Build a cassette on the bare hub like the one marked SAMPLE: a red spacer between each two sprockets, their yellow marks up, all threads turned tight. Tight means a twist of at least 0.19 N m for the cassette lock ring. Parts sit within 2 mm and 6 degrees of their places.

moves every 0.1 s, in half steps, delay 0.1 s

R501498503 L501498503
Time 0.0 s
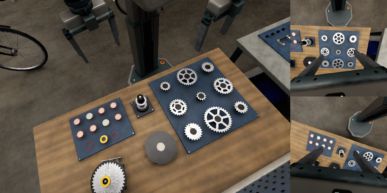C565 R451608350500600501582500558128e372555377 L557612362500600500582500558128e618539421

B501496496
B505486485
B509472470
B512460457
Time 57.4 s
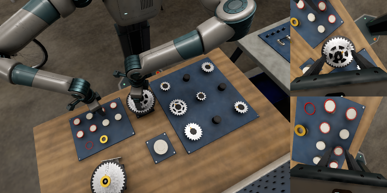C565 R424697322500600500443500582053e347599342 L483675329499600499509501600107e561579351

hold
L502500504
R501498503499500502460 L502500504501500498511
R501498503499500502460
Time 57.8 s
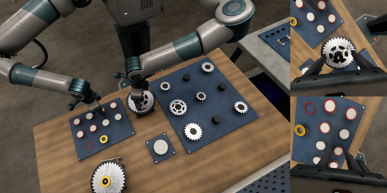C565 R424697322500600500443500582053e347599342 L483676329499600499509501600107e561581351

R502498504500500500460
hold
R501496503 L501496503
R501490503 L501486503
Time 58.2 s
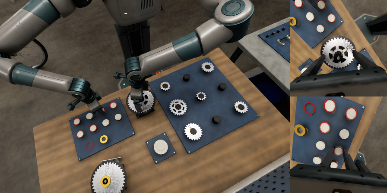C565 R424697322500600500443500582039e347599342 L483676329500600500509500600118e560581351

R501482503 L501470503497500501494
R502470501 L503442502497504501500
R503458502 L511424502500508500500
R518444505 L542428498500514500500
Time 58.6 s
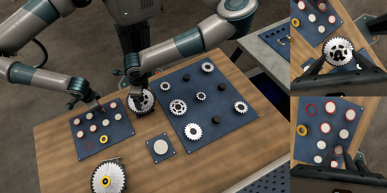C565 R424693322500600500443500582039e346598343 L483670329500600499510501599112e561578351

R538434508e520480477 L580448494500516500500
R565428510498500499500e540480459 L612474491500520500500
R585424512 L630492490502522501500
R596422514498500499500 L634504491503522499500e601500543
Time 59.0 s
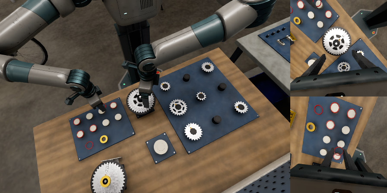C565 R433680323501600499444501583039e351594337 L500662327499600499523501597112e577571357

R598422513498500499500 L632512490501522498500e591502544
R600426514 L622530491501522498500
R603434514498500499500 L610554492501522498500
R612448515498500499500 L589584495500522500500
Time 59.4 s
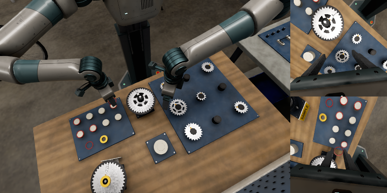C565 R449669325501600498444502583039e362591328 L520665325499600500535500594112e590572363

R618464516498500499500e615486436 L569602497498522499500
R622480517498500496500e627492443 L547598497498518499500
R618492516 L533580500499514497500
R600504514 L519550500498510499500
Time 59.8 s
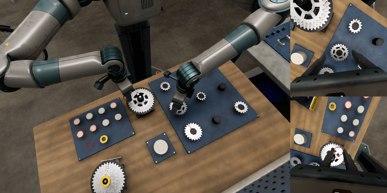C565 R470663327502600497444504583039e382588317 L532682324499600500546500589112e597582368

R576514511 L509528504498508499500
R544516509497500498500
R520514506
L499498502
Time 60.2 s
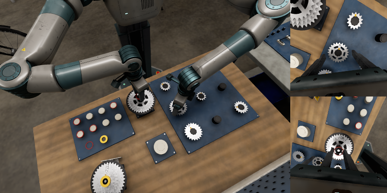C565 R483665329503600496444505583039e399591312 L534688324500600500550500587112e598587368

hold
R499500502
hold
hold
hold
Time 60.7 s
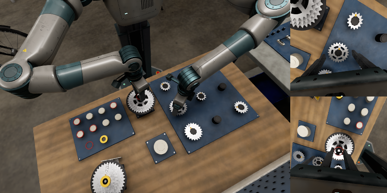C565 R483666329503600496444506582039e398592312 L534688324500600500550500587112e598587368

hold
hold
L499498502
R498498503
hold
L499498502
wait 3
R501506503 L501512503
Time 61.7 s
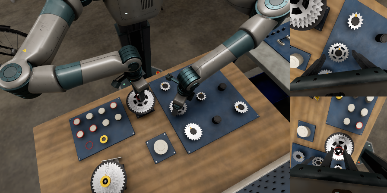C565 R482666329503600496444505582039e398592312 L533688323500600500550500587112e598587368

R501512503 L499524502
R499514502 L499528502
R499510502 L502522501500500500500
R500506500502500501500 L501514503
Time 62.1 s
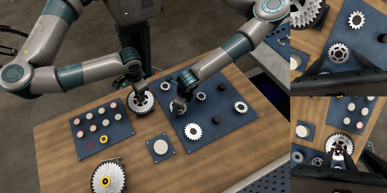C565 R482668329503600496444505582039e398593312 L533692323500600500550500587112e597589367

R502504501 L501510503
R502502501505500503500
R501502503507500504500 L501502503
R501502503507500504500
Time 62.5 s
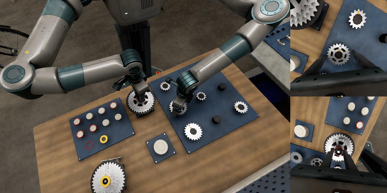C565 R482669329501600499444502583039e399594312 L533693323500600500550500587112e597591367

L501500503
hold
hold
hold
R499506502
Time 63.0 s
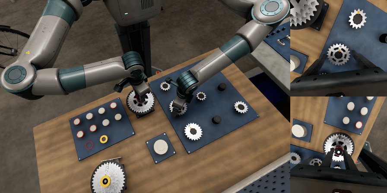C565 R482669329500600500444500583039e399594312 L533694323500600500550500587112e597591367

R499516502
R499526502
R501528503
R501522503
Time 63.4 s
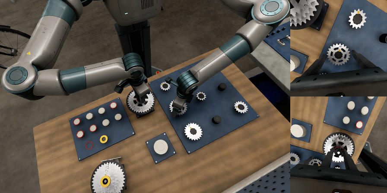C565 R482673329500600500443500583039e399596312 L533694324500600500550500587112e597591367

R499512502
R499504502e503496499
hold
hold
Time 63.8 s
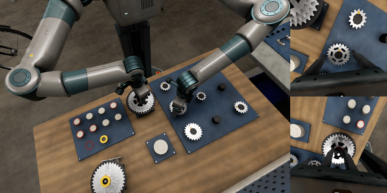C565 R482675329501600500444500583039e399597312 L533694323500600500550500587112e597591367

R501498503499500502511 L499498502500500500460
L499498502500500500460
L499498502500500500460
L501498503500500500490
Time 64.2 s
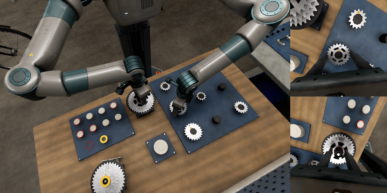C565 R482675329500600500444500583050e400596312 L533694323500600500550500587095e597591367

R501496503 L501496503500500500490
R499486502 L501492503500500500490
R499472502500500500503 L502482501
R499448502 L501470503
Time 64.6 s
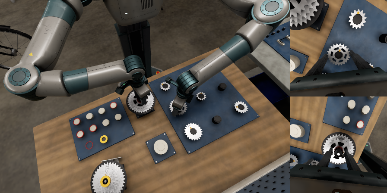C565 R482674329500600500444500583051e400596312 L533693323500600500550500587095e597590367

R494430501 L498456503
R468432487 L485440505499502502500
R435450472 L471422505497506501500
R405476458 L448408507496510502500e478440486
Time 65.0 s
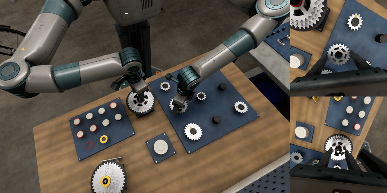C565 R478662326500600500444500583053e394589313 L531683324499600499551501586095e598584368

R393494453e386488541 L428400509496514502500e465436480
R389508450e390496546 L408404510496516502500
R390514449e397502550 L397418512495516504500
R394526451e406506551 L386448515495516504500
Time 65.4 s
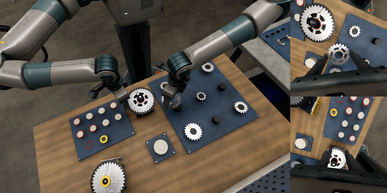C565 R461662318500600500444500583053e378588319 L519668325498600497558504582095e593575365

R397538453 L378470517495516504500
R405552456 L369490518497518505500
R407560457 L370498517494518506500
R410566459 L390508515496514507500
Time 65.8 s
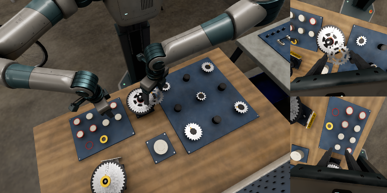C565 R442670309500600500444500583053e362589328 L497663327496600494566507575095e579572358

R410566459 L419514512495512504500
R412566460e460512536 L454516509498508503500
R416564460 L480514506
R426556467 L496508502499502502500
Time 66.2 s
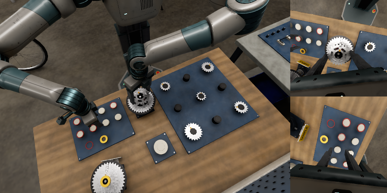C565 R424684301500600501444499583053e351593337 L482666329493600493571510570095e566575353

R441544474
R463526483
R479514492
hold
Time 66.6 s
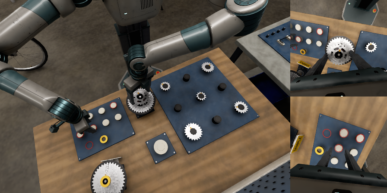C565 R416690297500600500444500583053e348595340 L482667329493599493571510570095e567576353

R499500502
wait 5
R502496504 L502498504
hold
hold
hold
R503510502 L503504507
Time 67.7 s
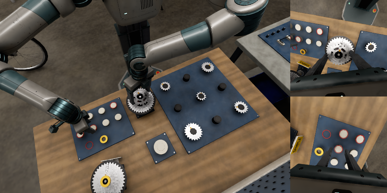C565 R415691297500600500444500583053e348595341 L482667329493599492571510570095e567576353

R503522502 L502508508
R503528502 L502510508
R502522501 L501508506
R499514502 L499506502
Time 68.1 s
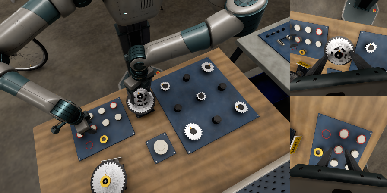C565 R416694297500600500444500583053e349596340 L483668329493599492571510570095e567577353

R499508502 L497502498
R501504503 L499500494499502502500
L500502493
R501500503 L499502497504502498500
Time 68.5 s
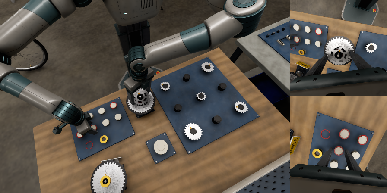C565 R416696297500600500444500583053e349597340 L482669329493599492571510569095e566577353

L499502502507502493500
L500502504509500489500
L502502504509498489500
L502500504507498493500
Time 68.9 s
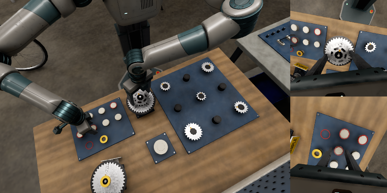C565 R416697297500600500444500583053e349597340 L482669329497600497572505569095e563577352

hold
hold
L502498504
hold
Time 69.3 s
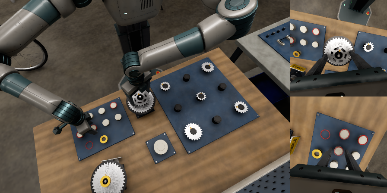C565 R416697297500600500444500583053e349597340 L482670329500600500571500570095e561577351

L502500504
L502506504
L502516504
L502522504
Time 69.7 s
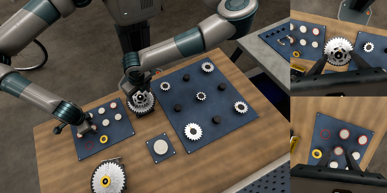C565 R415697297500600500444500583053e349597340 L483671329500600500571500570095e561578351

L502524504
L502518504
L502510504
L502504504
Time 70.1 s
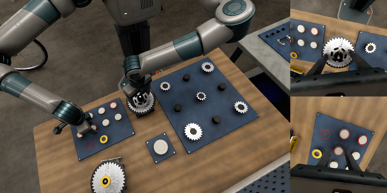C565 R416697297500600500444500583053e349597340 L483675329500600500571500570095e561581351

hold
R501496503500500500460 L502500504500500500511
R501498503500500500460
R501498503500500500460
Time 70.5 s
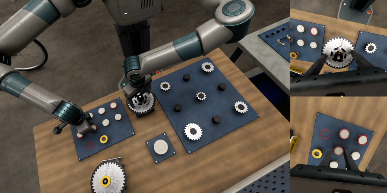C565 R416697297500600500444500583039e349597340 L483675329500600500571500570106e561581351

R502498501500500500490
R502496501500500500490 L501496503
R502490501500500500490 L501486503
R501482503 L501472503500500500497
R501470503 L502446501
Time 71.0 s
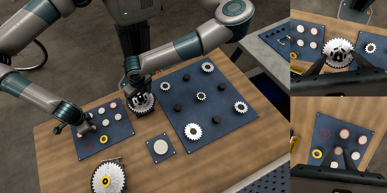C565 R416696296500600500444500583039e349597340 L483675329500600500571500570106e561581351

R504458505 L508428498500502500500e507454504
R520446513 L535432482500506500500e527456510
R540438523 L567450467500508500500
R568436534498500499500 L593476451500508500500
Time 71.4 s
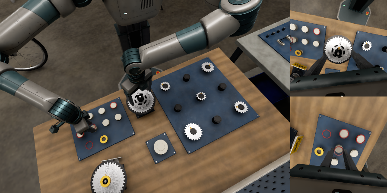C565 R417689298500600500444500583039e348594340 L486663327500600500573500568103e565572353

R589438543 L606492442500508500500
R600438548498498499500e547486456 L608504439500510500500
R602438551 L608508439500510500500
R600438552498500499500 L607514440500510500500
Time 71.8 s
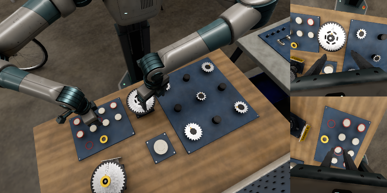C565 R430679303501600499443501582039e353593336 L502662318500600500576500565103e575573356

R601440553 L604524441498508499500
R603444554498500499500 L601538446498508499500
R606448554e586484444 L598552447498508499500
R610458554499500497500e595486444 L596560447498510499500
